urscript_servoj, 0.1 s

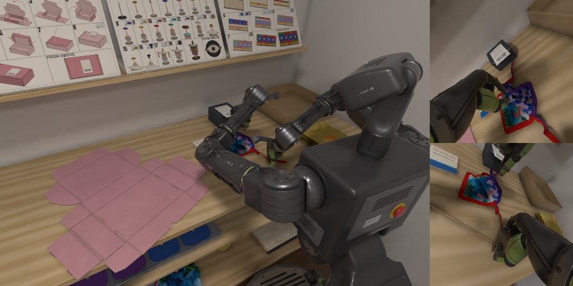R joints 97 13 -105 120 61 -99 133, 397 -20 783, 0 1 -100, 91 -42 0, 11, tips 17 27 106, 18 63 106, 7 43 74, -10 40 65, -21 39 59. L joints 72 11 -59 86 34 -98 58, 577 13 859, 1 0 -100, -100 -4 0, 0, tips 20 -36 125, 21 -59 126, 5 -38 67, -10 -38 58, -21 -38 55. Torso joints 264. Base. Camera -291 546 1466, 75 -34 -57, -40 -91 2
servoj([1.6946, 0.2196, -1.8342, 2.0873, 1.0716, -1.7363, 2.3129]) # right
rq_move(226) # right
set_thumb([0.017, 0.027, 0.106]) # right
set_index([0.018, 0.063, 0.106]) # right
set_middle([0.007, 0.043, 0.074]) # right
set_ring([-0.010, 0.040, 0.065]) # right
set_little([-0.021, 0.039, 0.059]) # right
servoj([1.2616, 0.1864, -1.0212, 1.5074, 0.5954, -1.7075, 1.0136]) # left
rq_move(255) # left
set_thumb([0.020, -0.036, 0.125]) # left
set_index([0.021, -0.059, 0.126]) # left
set_middle([0.005, -0.038, 0.067]) # left
set_ring([-0.010, -0.038, 0.058]) # left
set_little([-0.021, -0.038, 0.055]) # left
set_torso([0.264])
set_base([0.000, 0.000, 0.0000])

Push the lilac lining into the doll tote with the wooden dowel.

servoj([1.6888, 0.2195, -1.8397, 2.0869, 1.0637, -1.7337, 2.3156]) # right
rq_move(240) # right
set_thumb([0.018, 0.032, 0.105]) # right
set_index([0.019, 0.058, 0.105]) # right
set_middle([0.007, 0.043, 0.073]) # right
set_ring([-0.010, 0.040, 0.064]) # right
set_little([-0.021, 0.039, 0.058]) # right
set_index([0.021, -0.060, 0.126]) # left
set_middle([0.005, -0.037, 0.068]) # left
set_ring([-0.010, -0.038, 0.059]) # left
set_little([-0.020, -0.037, 0.055]) # left
